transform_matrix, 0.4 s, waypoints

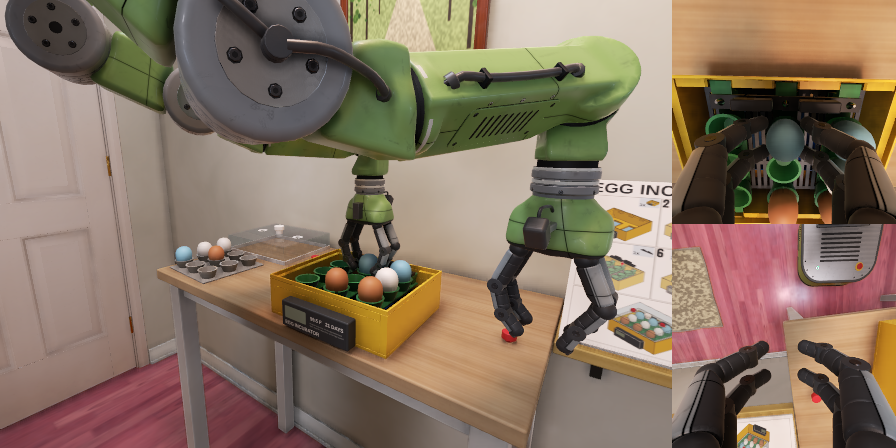R 396 -338 125, 0 0 -100, 0 100 0, 31, tips 18 -24 147, 18 23 147, -18 24 147, -18 -24 147. L 514 6 88, 0 0 -100, 10 -100 0, 34, tips 19 25 146, 18 -25 146, -18 -24 146, -18 24 146. Base. Camera -21 -409 320, 71 67 -21, 69 -73 0
right matrix: -1.000 0.000 0.001 0.396 0.000 1.000 -0.003 -0.338 -0.001 -0.003 -1.000 0.125; gripper: 0.031; thumb: 0.018 -0.024 0.147; index: 0.018 0.023 0.147; middle: -0.018 0.024 0.147; ring: -0.018 -0.024 0.147
left matrix: 0.995 0.099 0.005 0.514 0.099 -0.995 0.002 0.006 0.005 -0.002 -1.000 0.088; gripper: 0.034; thumb: 0.019 0.025 0.146; index: 0.018 -0.025 0.146; middle: -0.018 -0.024 0.146; ring: -0.018 0.024 0.146
base: 0.000 0.000 0.000

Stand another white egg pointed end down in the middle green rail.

right thumb: 0.018 -0.023 0.147; middle: -0.018 0.023 0.147; ring: -0.018 -0.023 0.147
left matrix: 0.995 0.100 0.005 0.513 0.100 -0.995 0.002 0.006 0.005 -0.001 -1.000 0.100; gripper: 0.038; thumb: 0.019 0.027 0.146; index: 0.018 -0.027 0.146; middle: -0.018 -0.028 0.146; ring: -0.018 0.027 0.146
